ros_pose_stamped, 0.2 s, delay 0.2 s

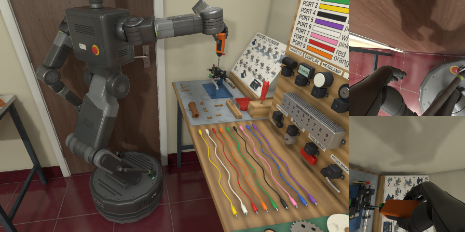R 525 -385 1145, 4 -52 -85, 100 9 -1, 36, tips 16 21 125, 21 71 126, 5 72 125, -13 73 121, -29 68 109. L -70 257 531, -11 -55 -83, 5 -84 54, 96, tips 15 12 123, 21 -106 124, 4 -106 125, -13 -107 122, -28 -104 102. Base. Camera -739 -973 1484, 68 50 -54, 59 -81 0
right_pose: {position: {x: 0.5246, y: -0.3852, z: 1.1448}, orientation: {x: 0.647, y: 0.713, z: -0.186, w: 0.195}}
right_gripper: {position: 0.0360}
right_thumb: {thumb_x: 0.0160, thumb_y: 0.0205, thumb_z: 0.1246}
right_index: {index_x: 0.0212, index_y: 0.0712, index_z: 0.1255}
right_middle: {middle_x: 0.0046, middle_y: 0.0719, middle_z: 0.1250}
right_ring: {ring_x: -0.0126, ring_y: 0.0727, ring_z: 0.1215}
right_little: {little_x: -0.0290, little_y: 0.0679, little_z: 0.1094}
left_pose: {position: {x: -0.0702, y: 0.2573, z: 0.5315}, orientation: {x: 0.957, y: 0.009, z: -0.059, w: 0.285}}
left_gripper: {position: 0.0960}
left_thumb: {thumb_x: 0.0151, thumb_y: 0.0120, thumb_z: 0.1231}
left_index: {index_x: 0.0211, index_y: -0.1057, index_z: 0.1242}
left_middle: {middle_x: 0.0040, middle_y: -0.1062, middle_z: 0.1253}
left_ring: {ring_x: -0.0125, ring_y: -0.1069, ring_z: 0.1216}
left_little: {little_x: -0.0281, little_y: -0.1044, little_z: 0.1022}
base: {forward: 0.0000, left: 0.0000, turn_left: 0.000}

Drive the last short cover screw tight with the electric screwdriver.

right_pose: {position: {x: 0.5245, y: -0.3850, z: 1.1469}, orientation: {x: 0.635, y: 0.723, z: -0.184, w: 0.201}}
right_gripper: {position: 0.0210}
right_thumb: {thumb_x: 0.0238, thumb_y: 0.0582, thumb_z: 0.1105}
right_index: {index_x: 0.0202, index_y: 0.0509, index_z: 0.1195}
right_middle: {middle_x: 0.0046, middle_y: 0.0599, middle_z: 0.1210}
right_ring: {ring_x: -0.0126, ring_y: 0.0683, ring_z: 0.1205}
right_little: {little_x: -0.0278, little_y: 0.0669, little_z: 0.1094}
left_pose: {position: {x: -0.0703, y: 0.2574, z: 0.5314}, orientation: {x: 0.957, y: 0.009, z: -0.059, w: 0.285}}
base: {forward: 0.0000, left: 0.0001, turn_left: 0.000}
